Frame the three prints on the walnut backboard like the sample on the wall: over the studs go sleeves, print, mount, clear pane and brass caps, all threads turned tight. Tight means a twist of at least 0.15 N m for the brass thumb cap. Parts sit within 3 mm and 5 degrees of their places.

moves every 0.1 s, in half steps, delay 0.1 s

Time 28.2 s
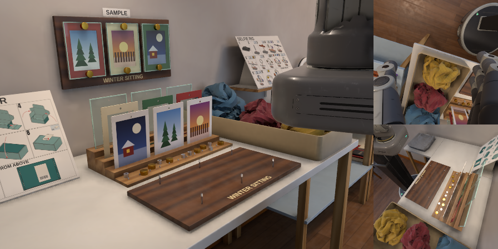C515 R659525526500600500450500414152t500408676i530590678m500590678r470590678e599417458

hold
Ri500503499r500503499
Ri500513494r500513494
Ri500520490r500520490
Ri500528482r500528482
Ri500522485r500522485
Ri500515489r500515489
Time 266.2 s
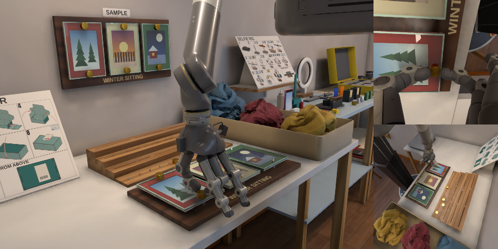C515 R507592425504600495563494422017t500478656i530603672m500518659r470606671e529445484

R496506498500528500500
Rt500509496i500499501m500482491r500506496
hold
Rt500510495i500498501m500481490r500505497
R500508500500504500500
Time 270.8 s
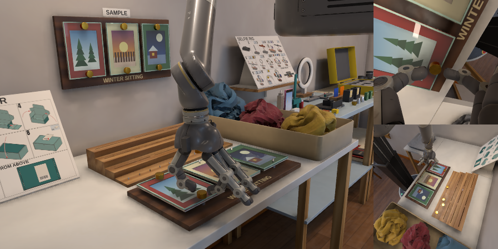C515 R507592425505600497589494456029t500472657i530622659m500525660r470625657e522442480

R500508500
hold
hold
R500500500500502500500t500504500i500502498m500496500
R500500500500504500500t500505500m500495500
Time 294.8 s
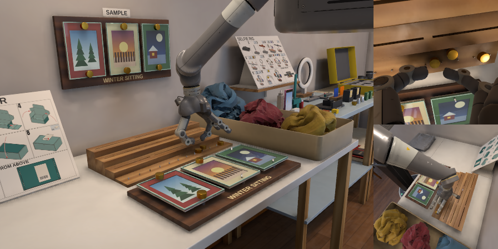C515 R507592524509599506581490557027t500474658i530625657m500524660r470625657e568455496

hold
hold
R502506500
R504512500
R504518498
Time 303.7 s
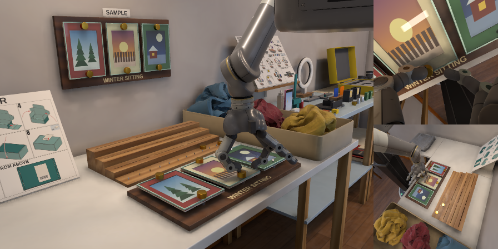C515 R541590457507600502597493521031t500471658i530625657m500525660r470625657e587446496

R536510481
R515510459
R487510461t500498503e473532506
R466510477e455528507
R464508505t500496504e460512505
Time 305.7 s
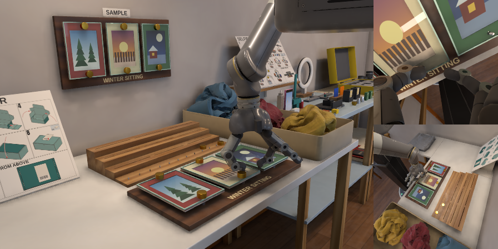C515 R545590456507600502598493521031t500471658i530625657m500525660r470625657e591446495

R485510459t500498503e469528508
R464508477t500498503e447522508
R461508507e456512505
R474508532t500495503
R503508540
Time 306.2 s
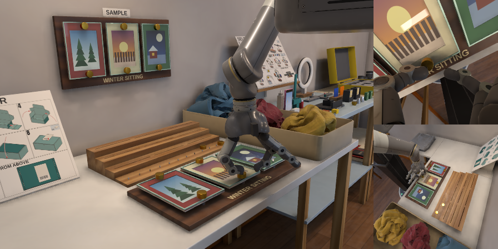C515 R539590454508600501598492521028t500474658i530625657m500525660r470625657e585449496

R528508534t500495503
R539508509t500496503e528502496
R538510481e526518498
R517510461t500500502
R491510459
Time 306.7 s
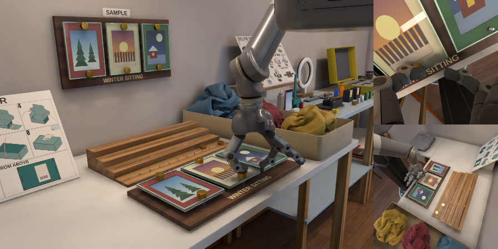C515 R545590454507600502598493520032t500470658i530625657m500525660r470625657e591448495

R468510478t500500503
R458508503e451510506
R474506530t500495504e476496502
R499506542e500490498
R520500528t500493504e518486497
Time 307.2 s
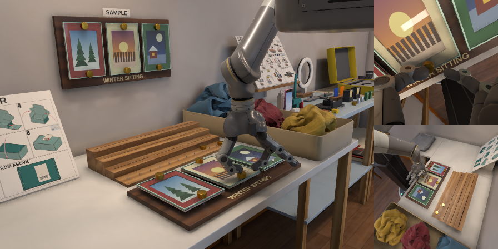C515 R539590456508600501597492521028t500474658i530625657m500525660r470625657e586448496

R528494504e520494495
R493496483500502500500
R454500475500500504500
R457506485t500501498
R484512497t500503497
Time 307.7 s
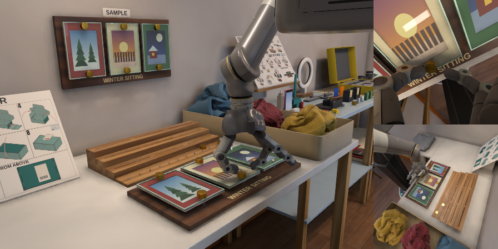C515 R536590453506600501598494521034t500469661i530625657m500525660r470625657e584449496

R500516498
R502516498
R498510500t500502499
hold
hold
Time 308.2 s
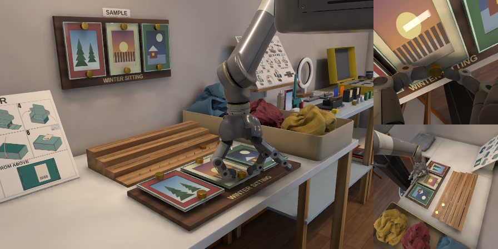C515 R535593453506600501598494521030t500472658i530625657m500525660r470625657e583452496

hold
Rt500504500m500495500
hold
Rt500504500m500495500
Rt500504500m500495500
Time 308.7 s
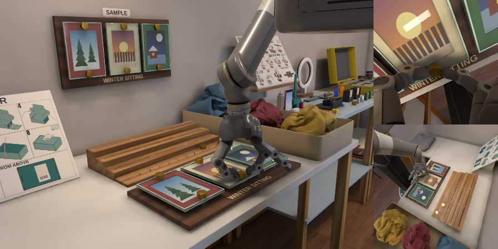C515 R536593453506600501598494521022t500476658i530625657m500521660r470625657e583452496

Rm500499500
Rt500500499i500499501m500496498
Rt500506496i500495504m500487493r500496504
Rt500511493i500493506m500479488r500493506
R500502500500506500500t500513493i500493506m500477487r500493506e508510499
R500502500500516500500t500514493i500492506m500477488r500492506
R500502500500534500500i500492506r500492506
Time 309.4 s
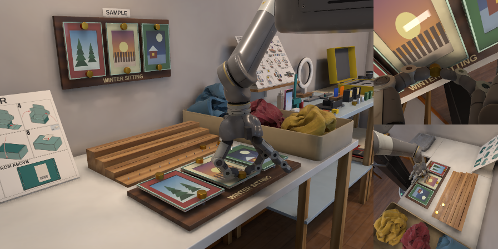C515 R536593453506600501598494517018t500477657i530618662m500518659r470618662e584453496

R500502500500558500500i500492506r500492506e532516498
R500502500500572500500i500492505r500492505
R500502500500576500500i500492505m500477487r500492505e543524493
R498502500500576500500t500514492i500493504r500493504
R498504500500576500500i500492504r500493504e543526491
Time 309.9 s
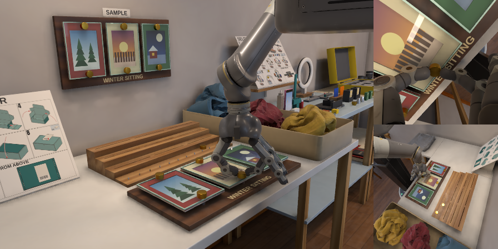C515 R536593453506600497591494459017t500477658i530606671m500518659r470606671e594458495

R498502500500576500500
R498502498500576500500i500494503r500495503e539530487
R498504498500560500500i500494503r500496502
R498504500500528500500t500512494m500480489
Ri500498501r500499500
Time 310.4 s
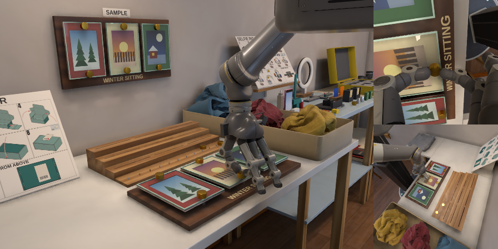C515 R536592453503600494550494414016t500478657i530597676m500518659r470599675e603463492

hold
Rr500499500
Rt500506497m500489495r500499500
Rt500500499m500499500r500500501
R498502500t500498500m500501500r500501500
Rt500497500m500503500
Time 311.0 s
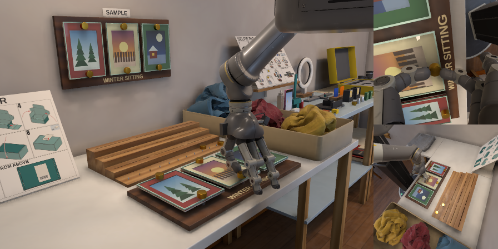C515 R535592453503600494549494413017t500477657i530595676m500518659r470598675e603463492

R500500500t500496500m500504500
hold
Rt500498500i500504498m500503500r500503498
Rt500499501i500516491m500503501r500515491
Rt500500501i500517490r500520487
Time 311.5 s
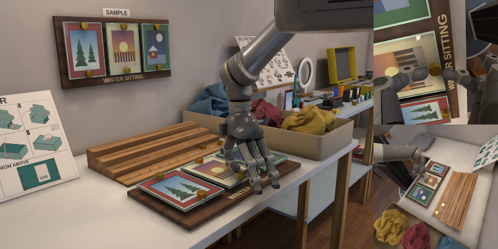C515 R535592453503600494549494413025t500474657i530600674m500522659r470602673e602462492

R500494500i500516490
R500486500i500515489r500513490
R499476512500504500500i500512491r500509493e510478499
R498466532500512500500i500509493e516464497
R498470558500520500500r500503497e518462495
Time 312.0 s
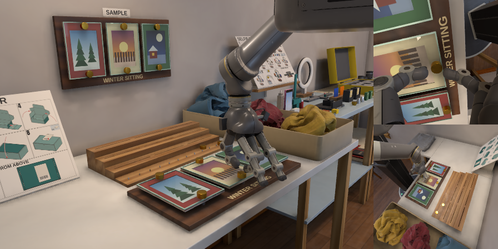C515 R535587456503600494546494411027t500474657i530623659m500524660r470623658e604457492

R496484584500528500500r500501499e519470493
R493494600500534500500r500501499e519482493
R494498606500536500500e512490495
R494500608500536500500e510494497
R494500608502534500500e500496500
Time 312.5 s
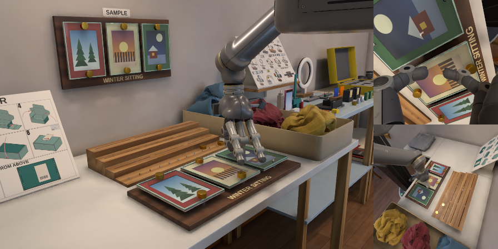C515 R533585483501600493515493401027t500474657i530625657m500524660r470625657e608452491

R494502606502534500500e496502502
R494500608500536502500e496506502
R494500608500536502500e492512503
R494500608500536500500e483514507
R494500606500532500500e475520508
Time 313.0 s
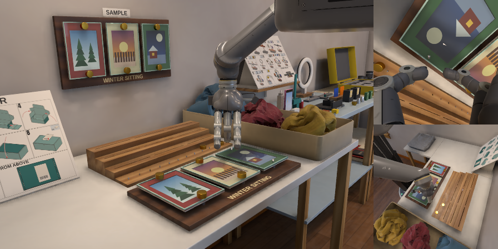C515 R531585513498600493481492402027t500474657i530625657m500524660r470625657e605455492

R494500606502526500500e473522508
R494500604502518500500e469526508
R495504600502510500500e465534507
R496516580e468542506
R496528554
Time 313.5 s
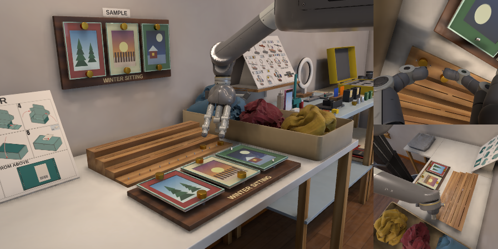C515 R530586541497600492466492406027t500474657i530625657m500524660r470625657e596464494

R498532530
R499528510
R500520500
hold
hold
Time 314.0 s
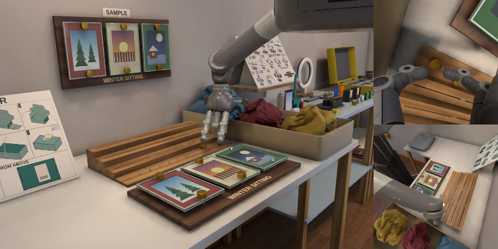C515 R529593545497600493466493406027t500474657i530625657m500524660r470625657e593469494

hold
R500506498
R500512498
R500520498500500498500
R500522498
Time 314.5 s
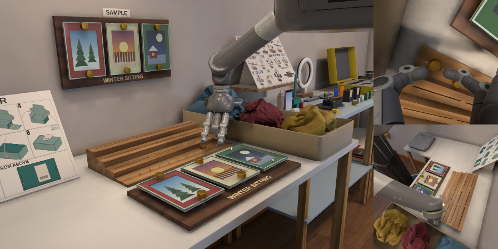C515 R530595544498600493466493406027t500474657i530625657m500524660r470625657e592471494

R500520498
R500512500
R500506500
hold
hold
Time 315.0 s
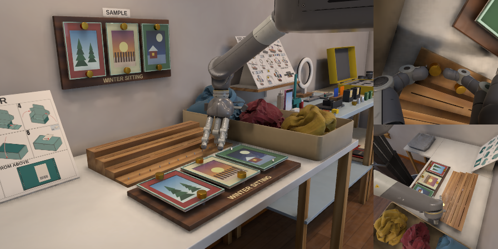C515 R530598544498600494466493406027t500474657i530625657m500524660r470625657e591473494

hold
Rt500508500m500492500
Rt500501500m500499500
Rt500502499i500497503m500496498r500494505
Rt500503500i500500499m500495500r500501500
Ri500501499m500496501r500501499
Ri500502498m500497501
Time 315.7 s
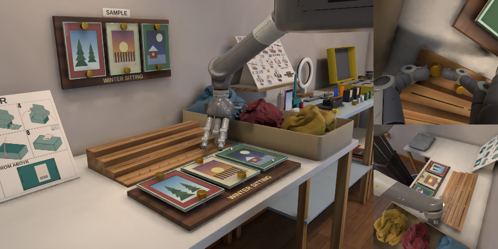C515 R530598544498600494466493406018t500478658i530623659m500519659r470623659e591473494

Rt500500499i500500501m500499499r500500501
Rt500501498i500493506m500497497r500494505
R500500498r500493506
R500494500t500503499i500492507m500495498r500491507
R500480500i500496503r500497503
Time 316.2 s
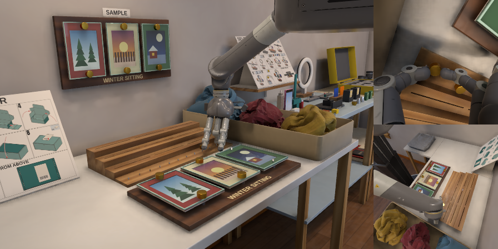C515 R530598544498600494466493406017t500478657i530616664m500518659r470616665e591472494

R498462500r500499500
R502450494i500498501r500501499e524466500
R511444483i500497502r500499501
R523454462500492500500i500496503r500494504
R532472440500480500500i500495503r500496503
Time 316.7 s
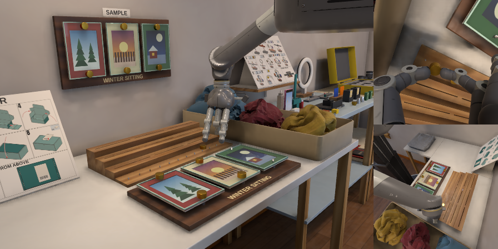C515 R531586542498600494467494406017t500478658i530612667m500518660r470613667e599462494

R542486423500460500500i500497502r500499500e563472483
R546494415500438500500r500499500e566482479
R547498411500424500500i500498501e562488476
R547498411500416498500i500498501r500496502e560490474
R547498411500412498500r500495503e558490472
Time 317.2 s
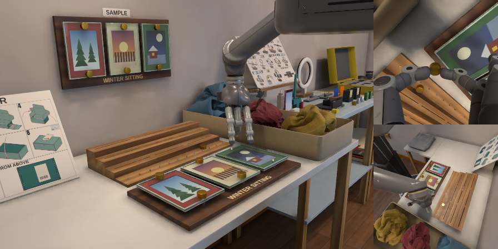C515 R543583519501600496520496402017t500478658i530607670m500518660r470608670e616455487

R549500409498410498500i500498501e556492472
R549498411498410498500e552490472
R549500411498412498500e546486471
R546498413496414496500i500498501e523468484
R542498419496420496500e500454496
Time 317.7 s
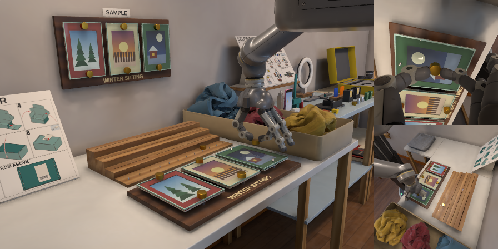C515 R557583494505600499588495453017t500478658i530605672m500518660r470603672e629451480

R533498434496434496500e486448505
R525498454496456498500e481458507
R514500473496476498500e492480503
R507500490
hold
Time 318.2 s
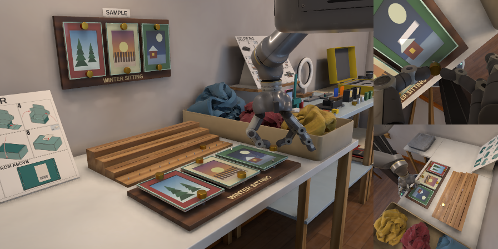C515 R565583481508600500600492498017t500478658i530603672m500518660r470603672e628443481

R500500502500500500500
hold
hold
R498510498500500502500
R498520498500500504500
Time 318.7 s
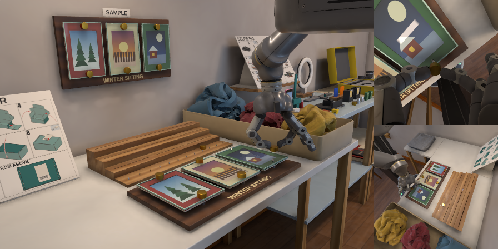C515 R565584481508600500600492498017t500478658i530603672m500518660r470603672e628444481

R500528498498500504500
R502530498498500504500e498516504
R500522500e485508509
R500514500e483496511
R500508500
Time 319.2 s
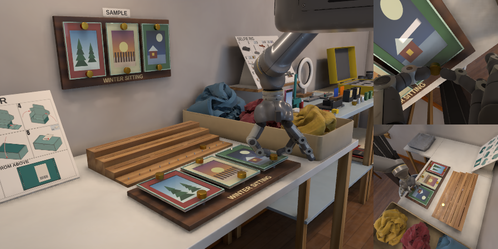C515 R565591480505600499600495498017t500478658i530603672m500518660r470603672e626447482

R500504500
R500504500
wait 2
Rt500502500m500496499
R500502500t500501500m500499500
Rt500499500m500501500
Rt500497500m500502500
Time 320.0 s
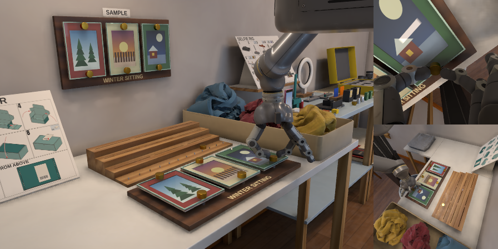C515 R564591480505600499600495498017t500478658i530603672m500519660r470603672e625447482

Rt500496500m500504500
Rt500495500m500505500
Ri500510494m500505500r500510493
Ri500515490r500516489
Ri500516489r500516489
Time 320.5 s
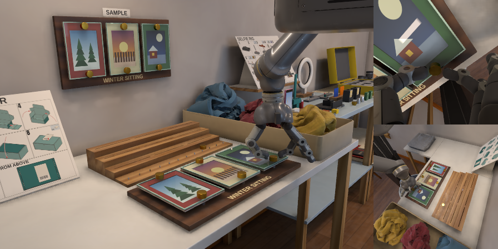C515 R565591480505600499600495498028t500473658i530611668m500524660r470611668e625447482

Ri500512491r500511492
Ri500507494r500507494
R500498500i500504496r500505496
hold
R504490500502500496500i500505496
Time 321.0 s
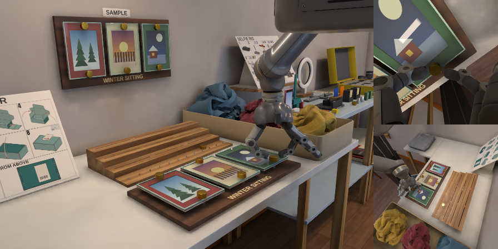C515 R565591480505600499600495498030t500472658i530620661m500525660r470625657e625447482

R508484501503500492500i500505496
R518488503
R527498508i500501499
R525506510e517504489
R515512509
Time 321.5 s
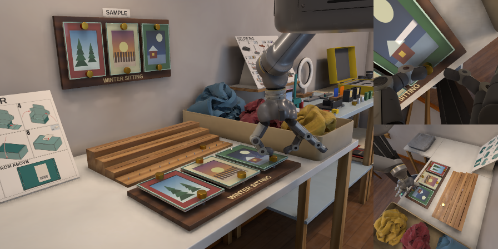C515 R570589482509600500600491498030t500472658i530623658m500525660r470624657e626444482

R520510505i500502498
R530508498e504486496
R526506480t500500502e490486503
R509506465e492496505
R482506469
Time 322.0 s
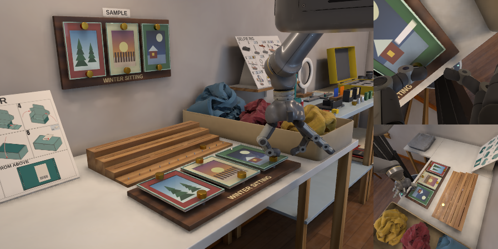C515 R574590479508600500600492498029t500473656i530623659m500525660r470624657e627441481

R465506487t500499503
R465506515
R479504539t500496504e475504514
R511504539t500495504
R534506525t500494504
